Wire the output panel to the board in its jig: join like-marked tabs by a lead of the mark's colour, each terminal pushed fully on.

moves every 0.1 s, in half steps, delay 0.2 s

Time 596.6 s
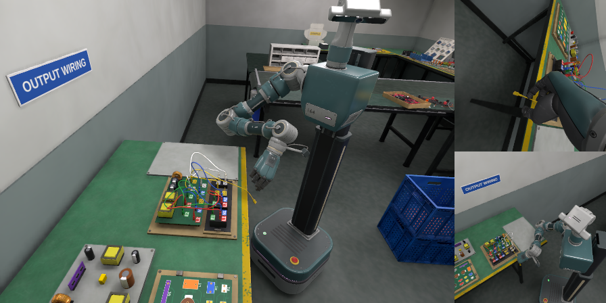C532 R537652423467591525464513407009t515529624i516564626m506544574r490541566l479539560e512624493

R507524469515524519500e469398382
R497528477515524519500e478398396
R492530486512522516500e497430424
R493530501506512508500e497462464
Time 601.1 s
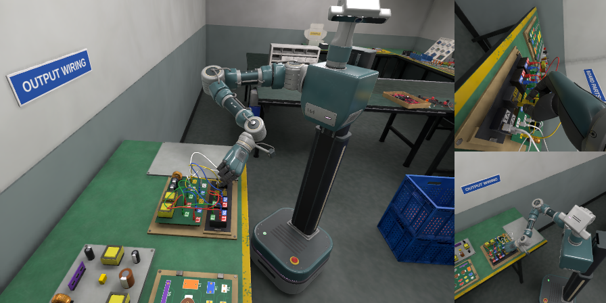C532 R501638411440580498491491401000t515535624i516555626m506545563r490543556l478541551e490577504

R512508499
R519514498
R517512499
R510506500502500499500
R503502500500500487500
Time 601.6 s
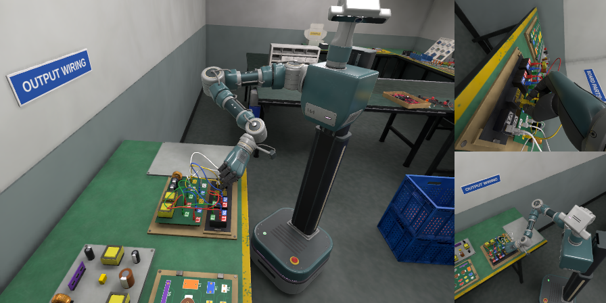C532 R503640411440580498491490401000t515535624i516555626m506545563r490543556l478541551e490579502

R500498500498500474500t503512496l500501500
R501496502497500467500
R503496500497500467500
R503496500497502467500
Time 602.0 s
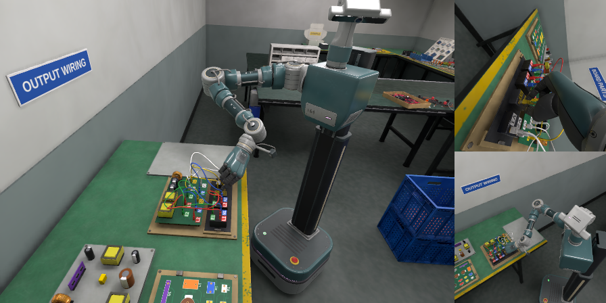C532 R504640411451587497490491401000t515535624i516555626m506545563r490543556l478542551e490577507

R503498500497502467500t502512496i503486494
R503498500497500467500
R501498502497500467500
R501500502497500467500
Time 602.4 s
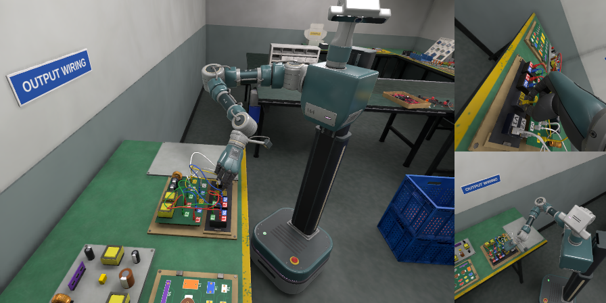C532 R504640411473596495487492401000t514535624i517555626m506545563r490543556l478542551e490576513

R503500500497500467500
R503500500497500467500e501488512
R503500500497500470500
R503500500498500481500
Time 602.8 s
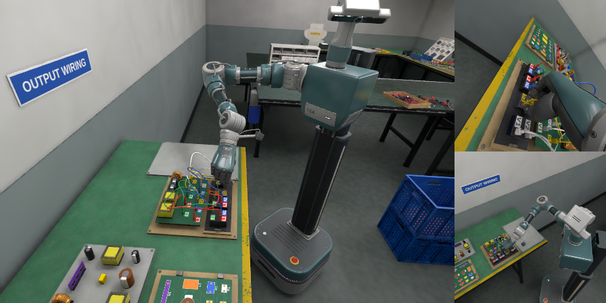C532 R505640411497600493485493401000t513535624i518555626m506545563r490543556l478542551e490574517

hold
hold
hold
R503500500500506500500
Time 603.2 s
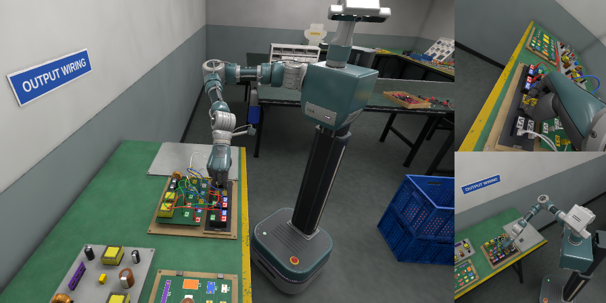C532 R505640411509599492484493402000t513535624i518555625m506545563r490543556l478542551e491573518

R501502502500512500500
R503504500501510502500
R503506500
R503508500
